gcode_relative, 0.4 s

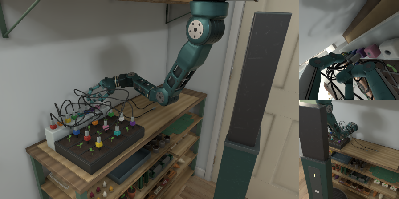R 614 21 1013, 34 76 -55, -89 6 -46, 27, tips 0 -21 151, -15 -9 116, -24 14 151. Base. Camera -101 779 1476, 41 -82 -41, -89 -46 3

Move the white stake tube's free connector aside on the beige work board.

G91 G1 X0.0 Y0.0 Z0.0 A0.0 B0.0 C0.0 S13.8
M100 (thumb) 0.0 12.3 -1.7
M100 (index) 3.3 1.4 9.9
M100 (middle) 8.3 -4.4 1.0
